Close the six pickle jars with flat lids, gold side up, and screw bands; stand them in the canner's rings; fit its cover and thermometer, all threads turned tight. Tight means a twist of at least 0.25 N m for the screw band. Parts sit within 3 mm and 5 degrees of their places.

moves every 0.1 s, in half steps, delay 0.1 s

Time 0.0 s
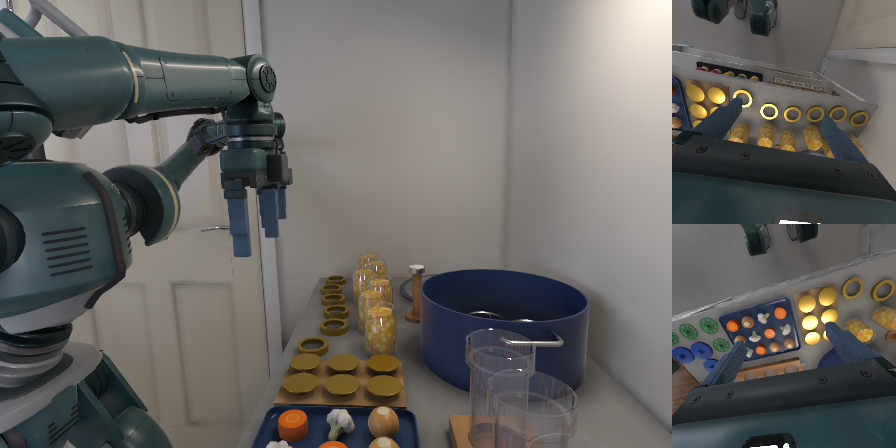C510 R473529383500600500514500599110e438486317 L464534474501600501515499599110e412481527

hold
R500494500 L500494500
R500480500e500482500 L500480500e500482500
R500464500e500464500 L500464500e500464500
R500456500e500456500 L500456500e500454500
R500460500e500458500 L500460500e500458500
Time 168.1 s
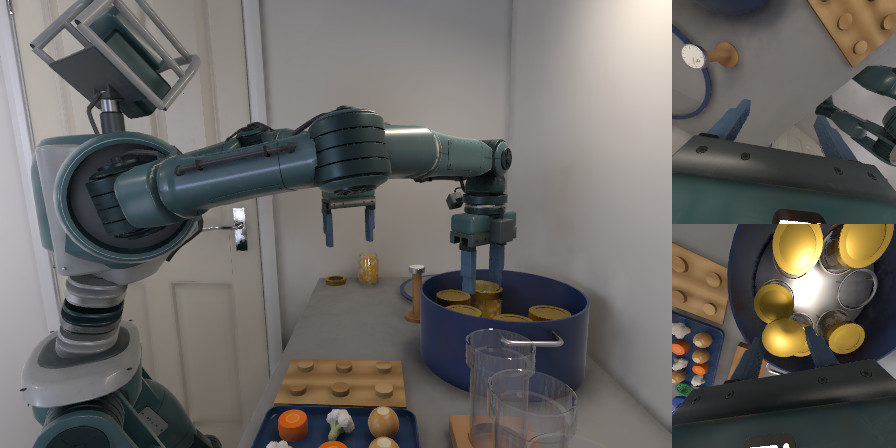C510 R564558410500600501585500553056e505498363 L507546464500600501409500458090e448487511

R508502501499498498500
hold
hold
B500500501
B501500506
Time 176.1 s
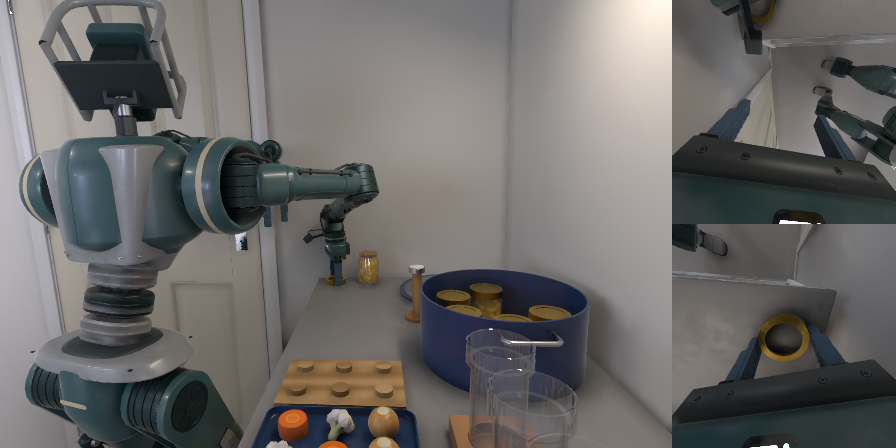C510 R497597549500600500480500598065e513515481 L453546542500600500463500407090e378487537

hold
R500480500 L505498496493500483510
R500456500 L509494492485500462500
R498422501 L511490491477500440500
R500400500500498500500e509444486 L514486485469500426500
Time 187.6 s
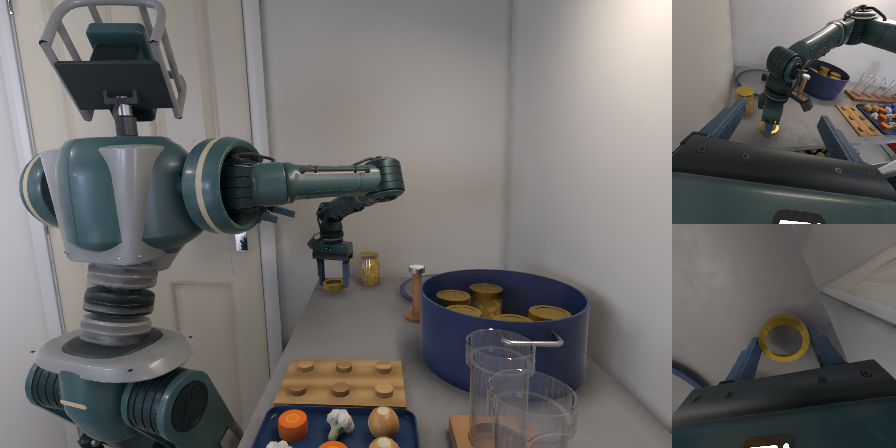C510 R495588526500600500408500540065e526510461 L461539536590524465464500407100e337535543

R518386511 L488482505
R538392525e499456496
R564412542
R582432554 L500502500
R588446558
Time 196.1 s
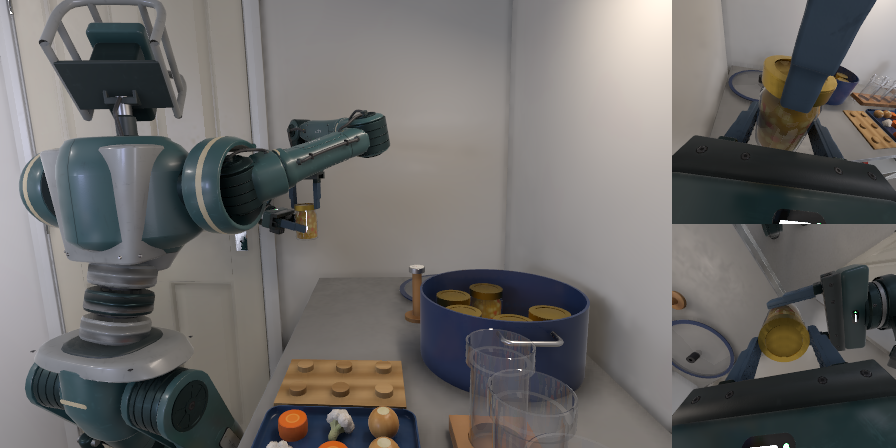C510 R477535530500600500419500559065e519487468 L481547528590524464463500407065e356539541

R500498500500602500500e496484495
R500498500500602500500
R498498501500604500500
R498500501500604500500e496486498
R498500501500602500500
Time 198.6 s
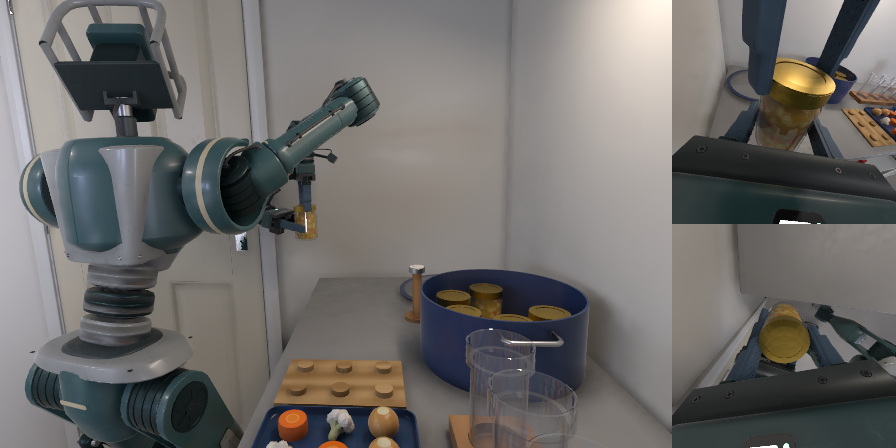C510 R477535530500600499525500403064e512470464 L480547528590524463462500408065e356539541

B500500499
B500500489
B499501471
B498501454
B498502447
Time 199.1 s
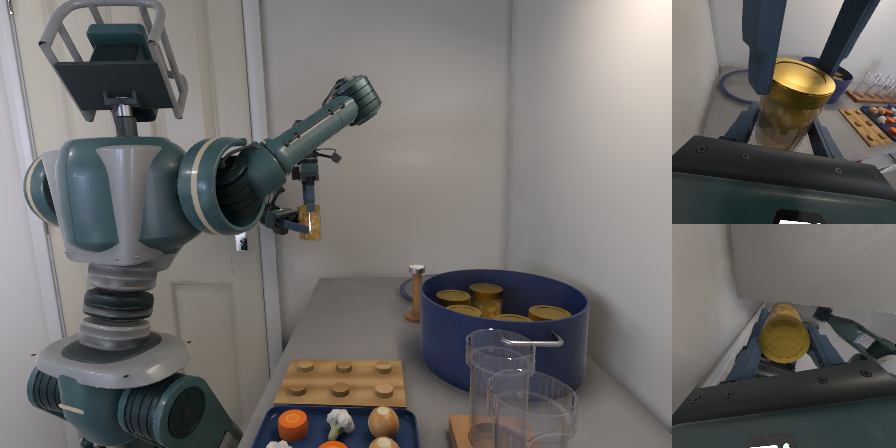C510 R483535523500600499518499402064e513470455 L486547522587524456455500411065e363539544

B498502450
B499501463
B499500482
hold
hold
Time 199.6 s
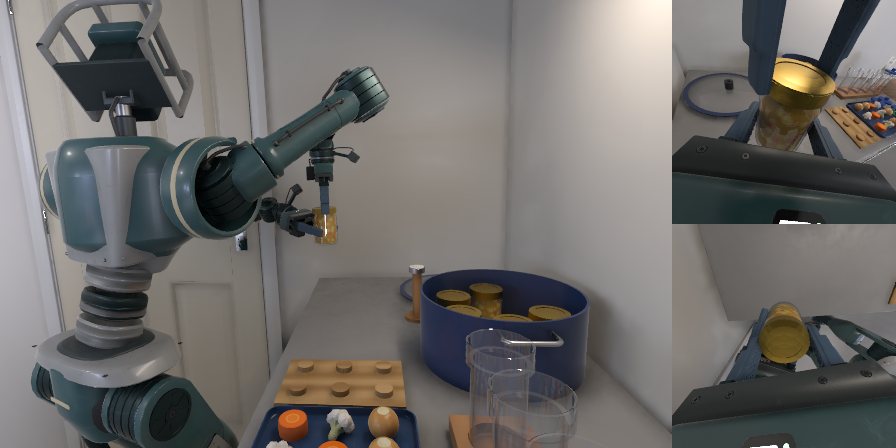C510 R492536512500600499506499400064e514470441 L494547510581524447445500416065e374539546

hold
hold
hold
R500498500500500500500 L500500500500500500500
hold
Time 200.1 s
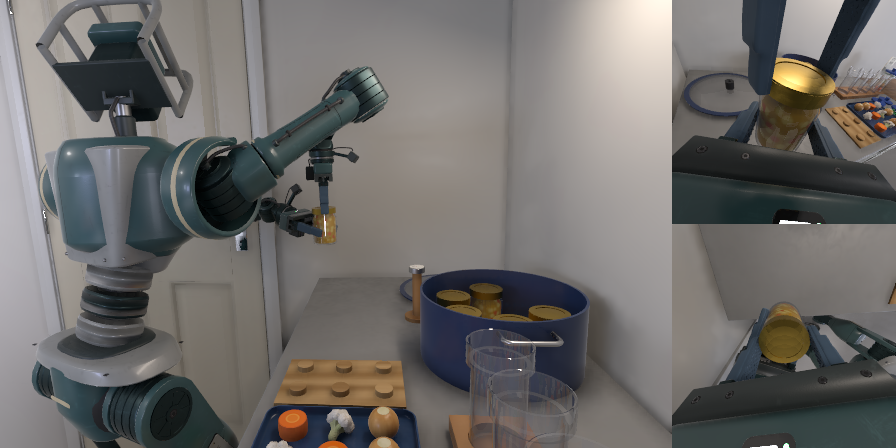C510 R491535513500600499507499400064e513470442 L494547511581524447445500416065e374539546

hold
hold
L500500500500500500525
hold
hold
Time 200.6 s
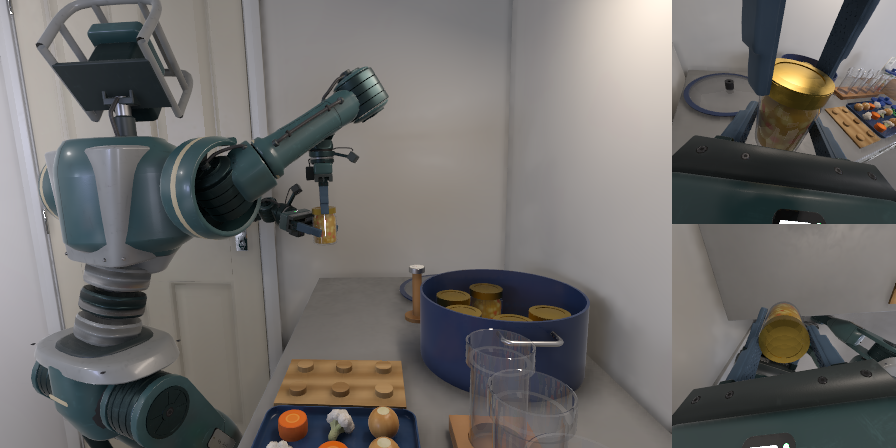C510 R491536513500600499507499400064e514470442 L494547511581524447445500416079e374539546

R499496498
hold
hold
R503496497 L494498502
R516498488500502500500 L482494510
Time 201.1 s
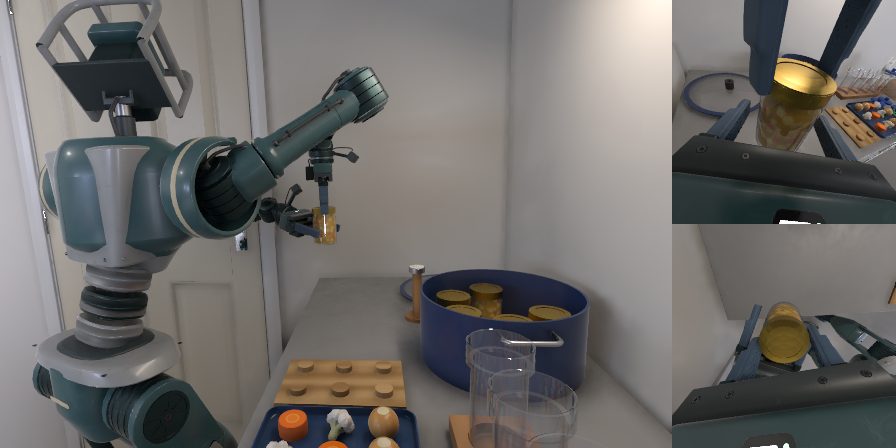C510 R492535512500600499507499400064e514470441 L494547511581524447445500416090e374539546

R533498474500506500500 L466488522
R555498457500510500500 L445484535
R572498445500514500500 L436482540
R578498437500514500500e532538427 L445484535
R581498437500514500500 L463488522
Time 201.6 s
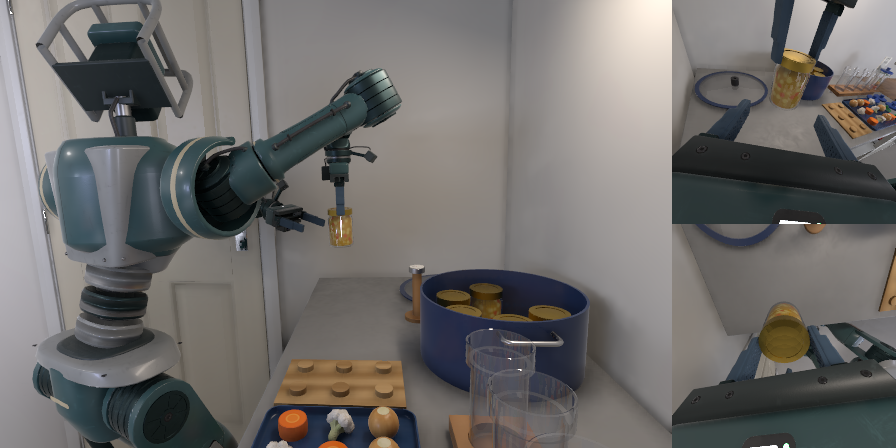C510 R506535501500600500497500400064e520476427 L481543519582524447446500416090e361538549

R582500436500516500500 L482496510
R582498436500516500500
R582498436499514498500e514548437
R582498436499514498500e510548441
R584500435500516500500e504538444
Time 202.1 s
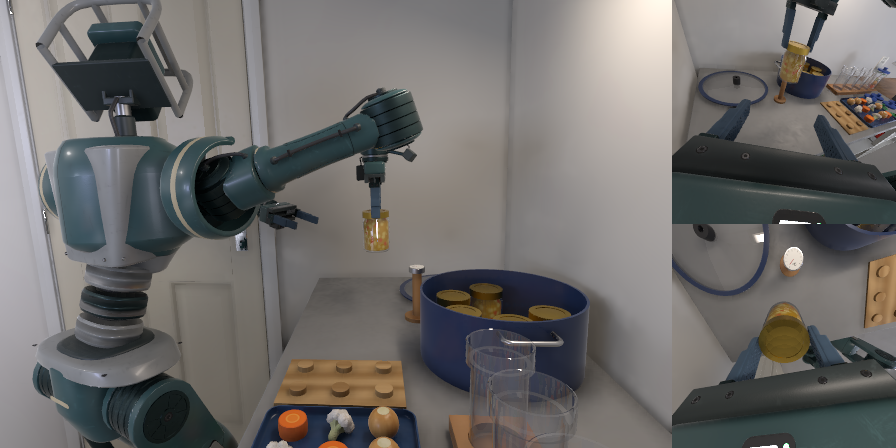C510 R529536484500600499484499401064e524487409 L479543521581524447445500416090e359538550

R582498436500516500500
R582498436500516500500
R581498437500514500500 L500500500
R581498437500514500500
R581496437500514500500
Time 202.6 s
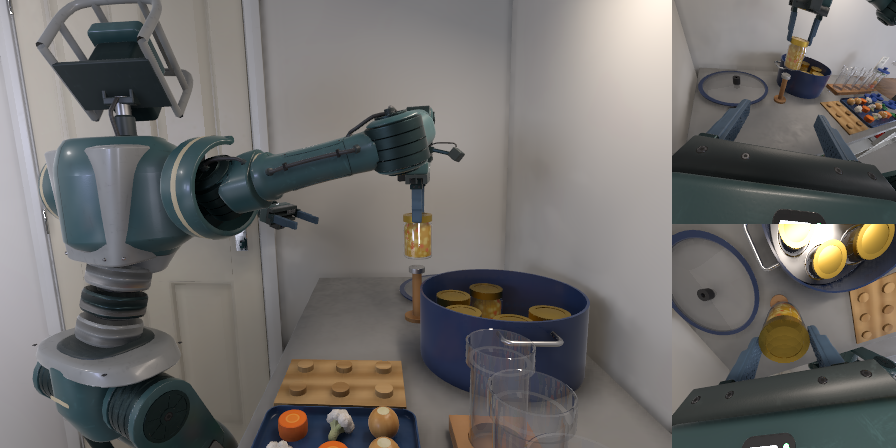C510 R551536466499600500470500405064e524496398 L479543521581524447445500416090e359538550

R582498436500516500500
R583498437500516497500
R582498439500514497500
R581498437500514500500e498494501
R581498437500516500500e501486510
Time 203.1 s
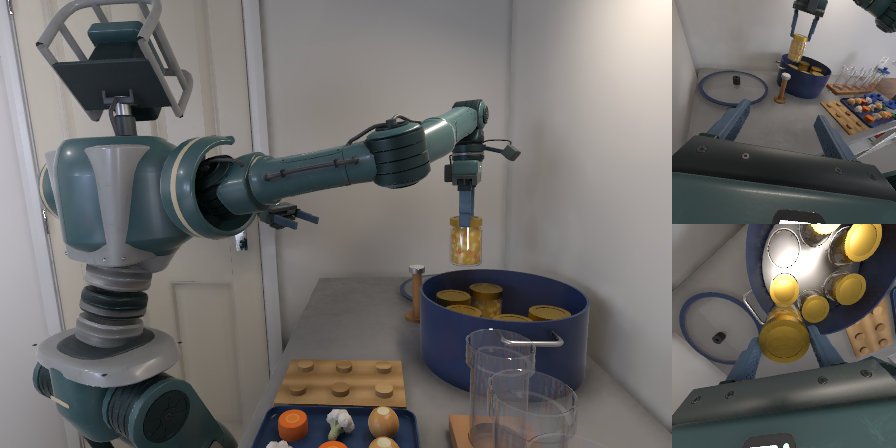C510 R572537449499600500457499410064e523498395 L479543520581524447445500416090e359538550

R580494440500514497500
R579496441500514497500
R571496448500512500500
R555496463500510500500
R535496480500506497500
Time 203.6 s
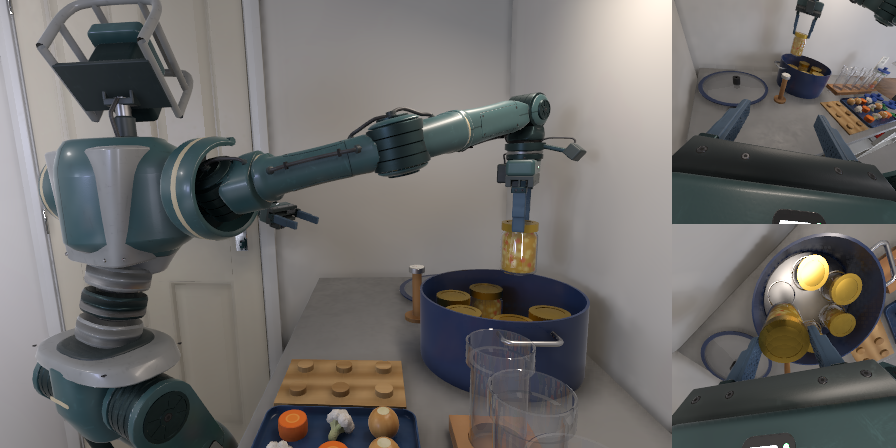C510 R592537434499600500446500416064e525495403 L479543520581524447445500416090e359538550

R516496491
hold
hold
R500496503
hold
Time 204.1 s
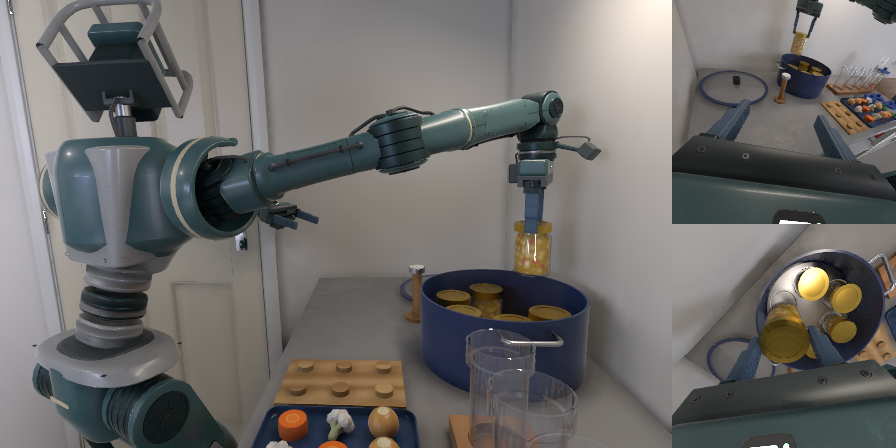C510 R594537433500600500445500416064e525494404 L479543521581524447445500416090e359538550

hold
R500498500
R500512500
R499530498
R499554498
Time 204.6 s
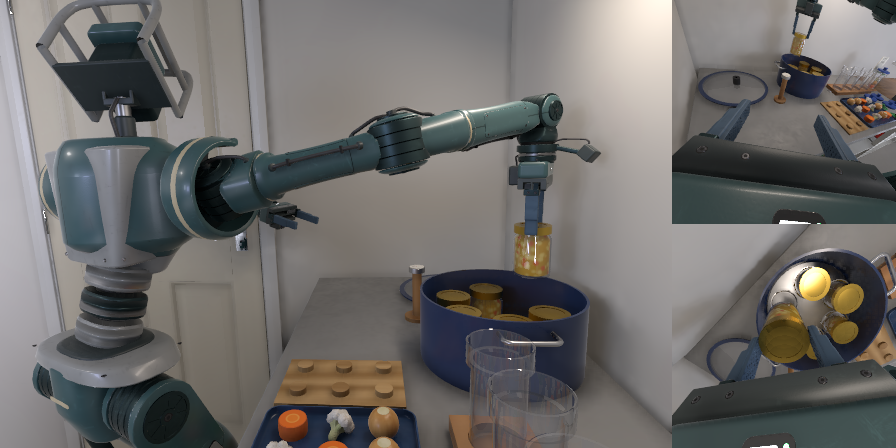C510 R594540433500600500445500416064e525496403 L479543521581524447445500416090e359538550

R500572500
R500580500
R500578500
R499564498
R500550500
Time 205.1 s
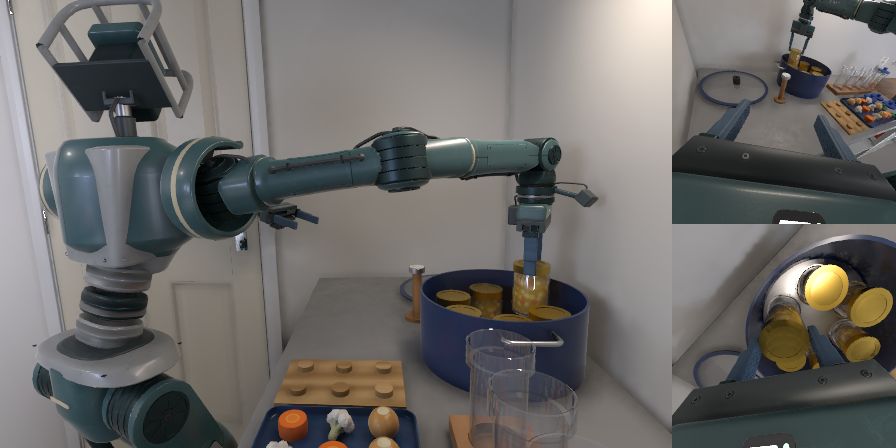C510 R594560432500600500445500416064e525502401 L479543520581524447445500416090e359538550

R498536501
R498530501
R500530500
R500534500
R500528500
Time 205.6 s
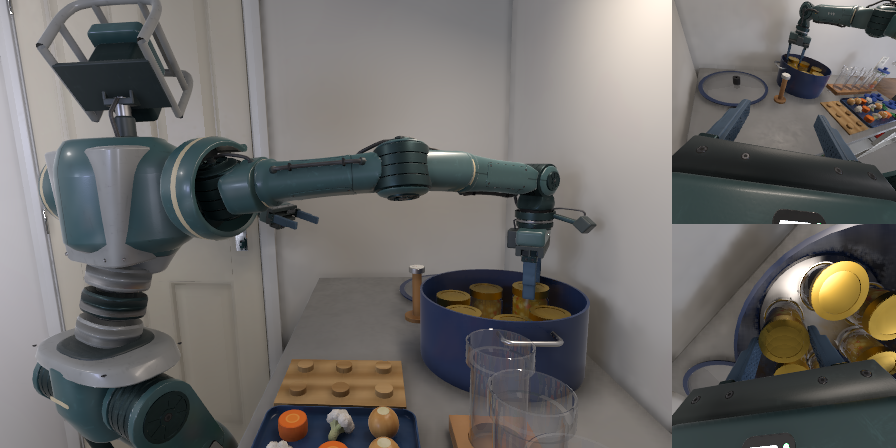C510 R594571432500600500445500416064e526505402 L479543520581524447445500416090e359538550

R500520500
hold
R498502501
hold
hold
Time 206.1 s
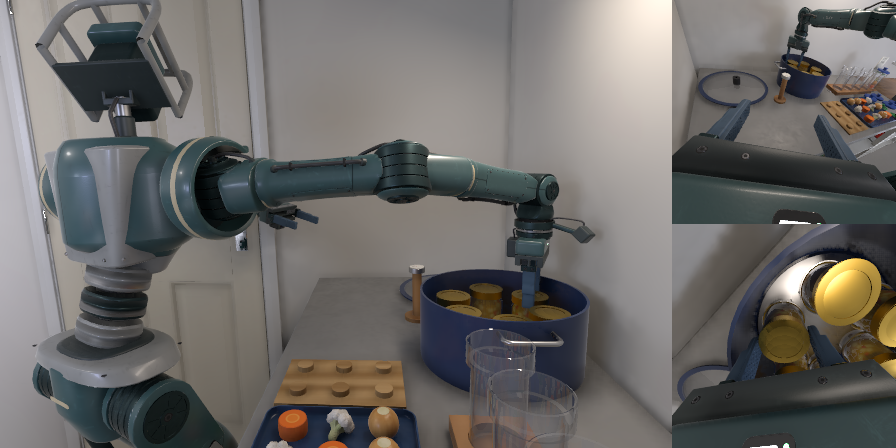C510 R594573432500600500445500416064e526506402 L479543520581524447445500416090e359538550

hold
R500502500500502500510
R500502500500502500509
R500502500500500500500
hold
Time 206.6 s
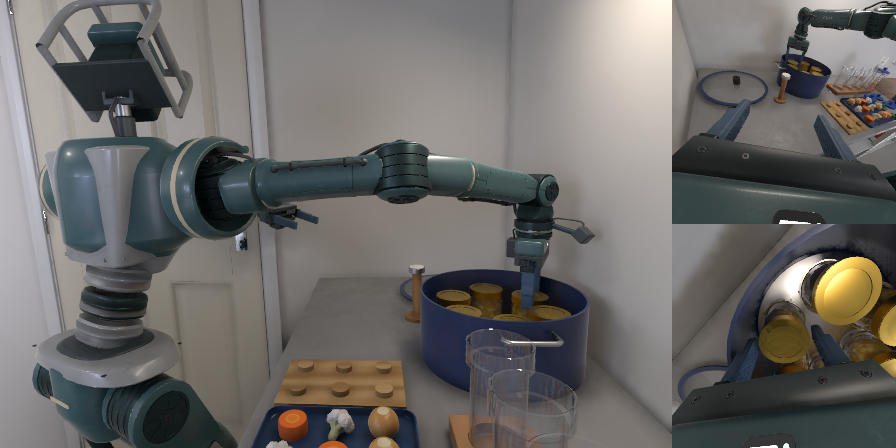C510 R594573433500600500445500417073e526506402 L479543521581524447445500416090e359538550

R502496499 L497500500503500503500
R502480499 L490502498510500515500
R500460503 L478506496521500533500
R496434517 L462510496532502552500
R492418536500500500483 L449512499542502567500
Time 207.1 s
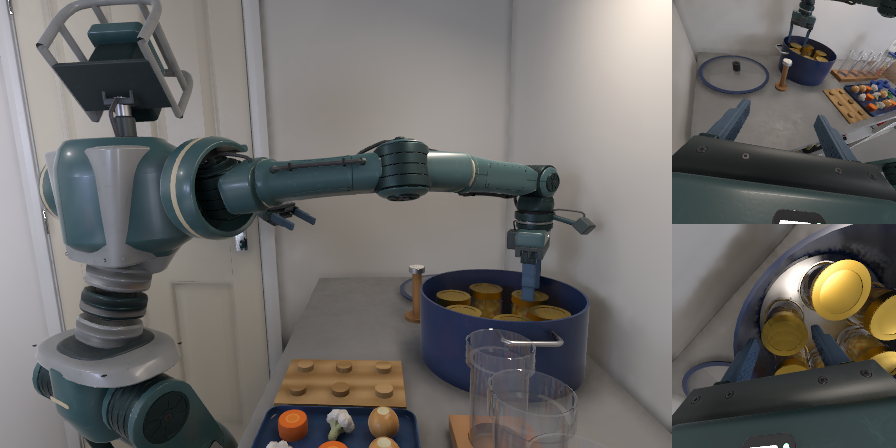C510 R594565434500600500445500417073e526504402 L474544520573549452445500416090e359522554

R487438573500502500500 L443512502547502575500
R483474602 L440510502549500577500
R482498616498502501500 L439506506547500575500
R483506611 L439504506548500573500e575398458
R484506585500502500500 L447500504540502561500e571422456
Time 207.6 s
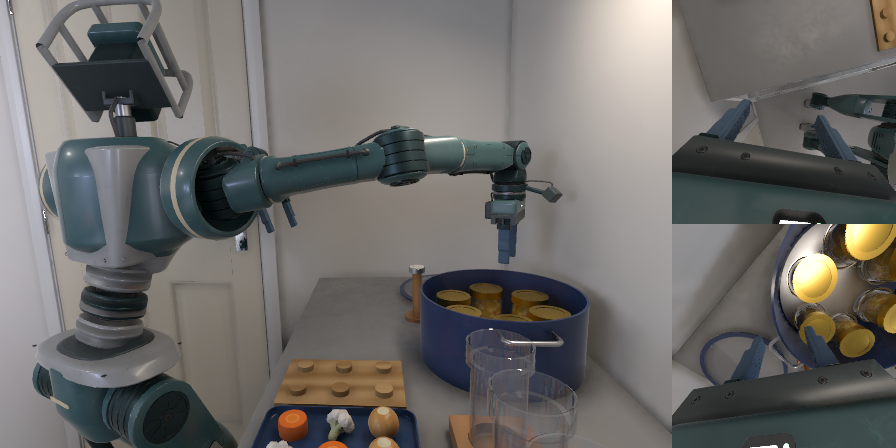C510 R590558459500600499444499417056e528499417 L458546521521597487446500416090e374490549

R489504557 L463496500530502546500
R495502528503502500500 L480498499514500525500
hold
R500500500
hold
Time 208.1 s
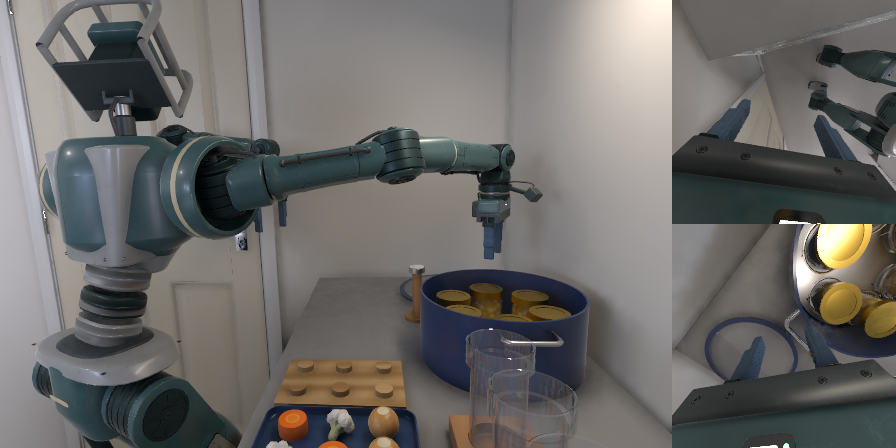C510 R588558467500600500443500418056e528499422 L453546521500600500446500416090e381483544

hold
L500500500
B502501505
B507502519
B514505538
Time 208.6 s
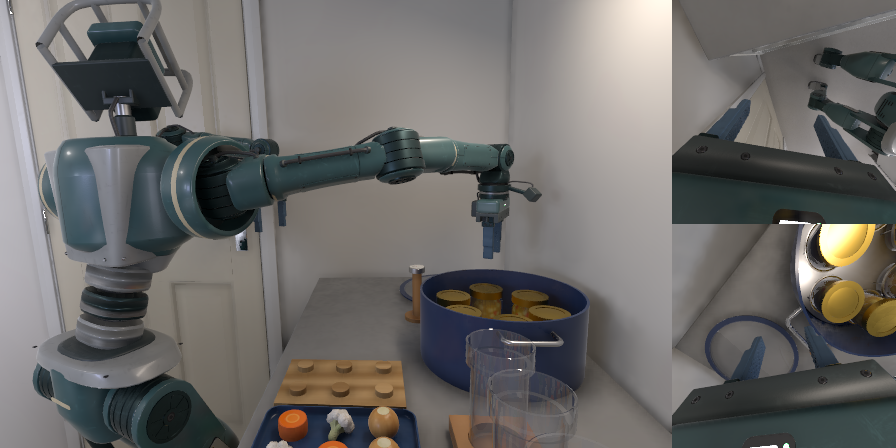C510 R588558471500600501444500417056e528499426 L452545523500600500447500415090e379483545

B520507552
B522508556
B519506550
L500500497501500502500 B513504535
B506502515
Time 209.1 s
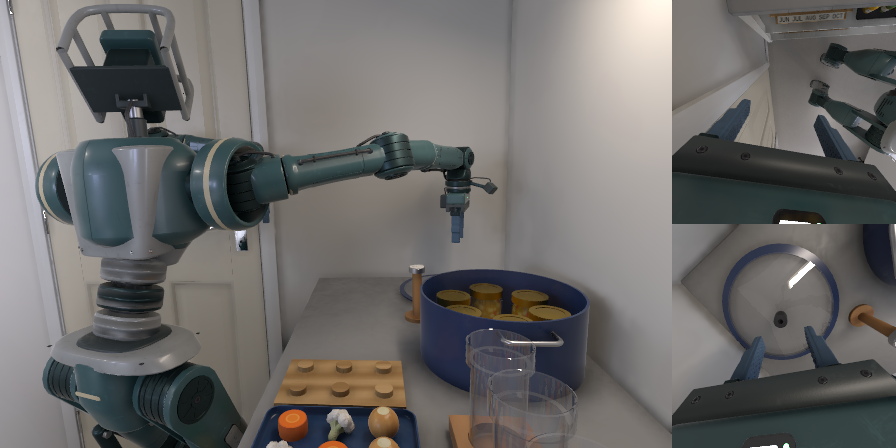C510 R580558516500600500460500408056e530499460 L437546543500600500463500407090e362483551

hold
hold
hold
hold
hold
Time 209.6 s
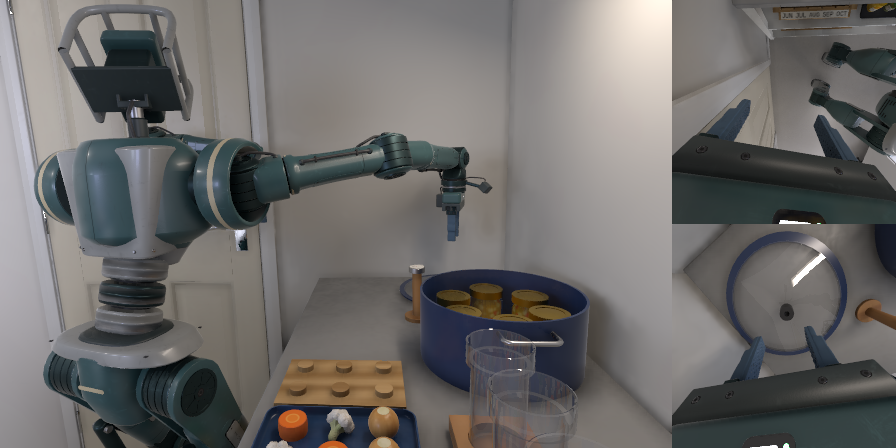C510 R580558516500600500460500408056e530499461 L437546543500600500464500407090e362483551

hold
hold
R499522498
R497548497
R499572496
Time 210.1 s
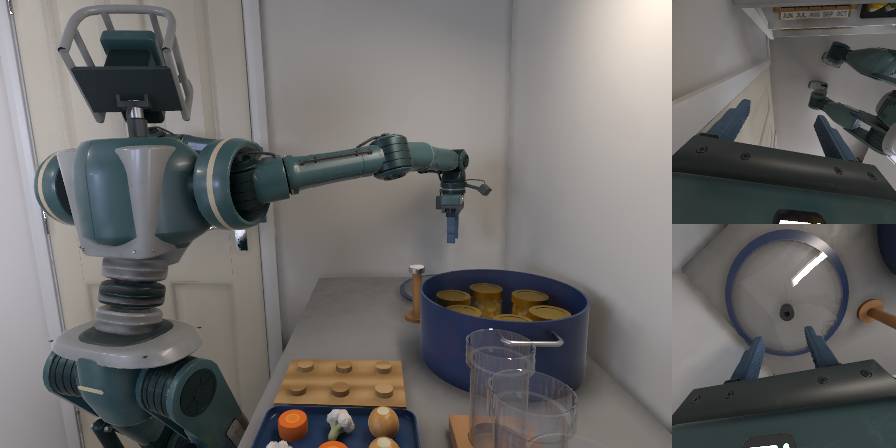C510 R580563516500600500460500408056e530501460 L437546543500600500464500407090e362483551

R499586496
R496592495
R497590497
R499576498
R500558500
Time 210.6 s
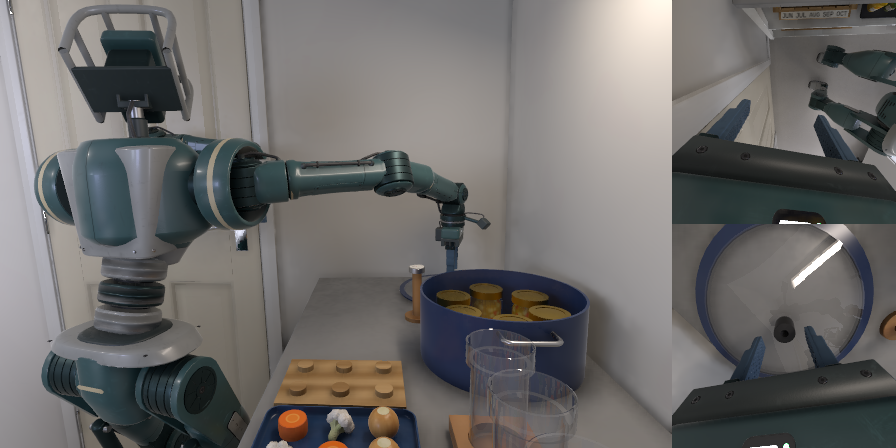C510 R579586515500600500460500408056e530510462 L437546543500600500464500407090e362483551

R500532500
hold
R500500500
R500500500499500498466
R500500500
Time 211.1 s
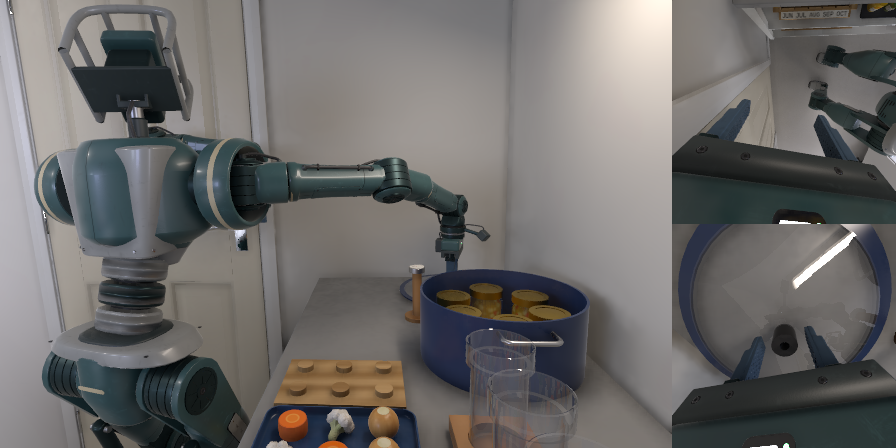C510 R579590515500600500460500408051e530512463 L437546543500600500464500407090e362483551

R500500500500500500500
hold
hold
hold
hold
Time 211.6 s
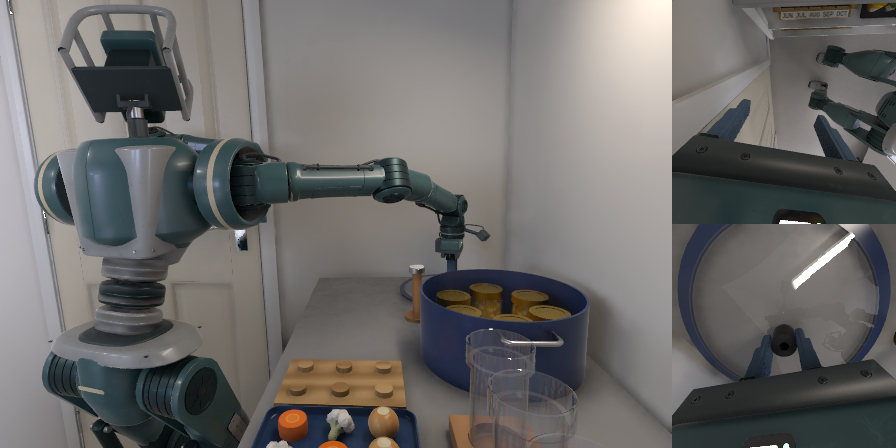C510 R579590515500600500460500408031e530512463 L437546543500600500464500407090e362483551

hold
R498486501
R496468501
R486444505
R475422508
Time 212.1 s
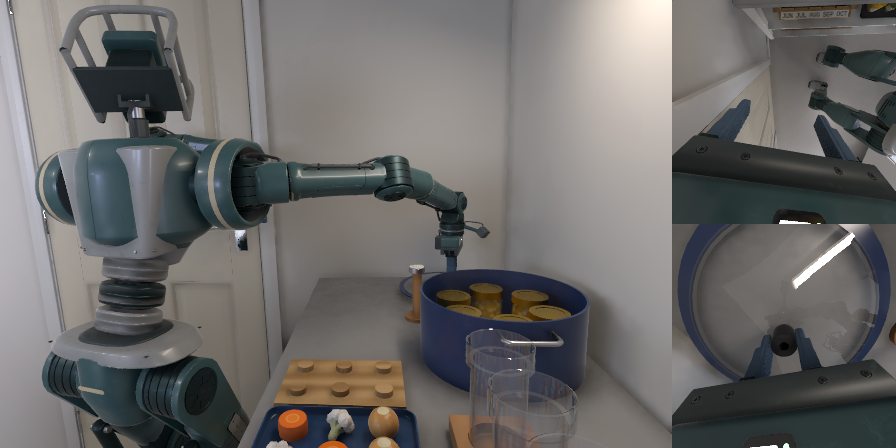C510 R578585515500600500460500408031e530509461 L437546543500600500464500407090e362483551

R461416513500498500500
R449420515500496500500
R442426516e501462470
R439426516501498502500
R438426517501498502500
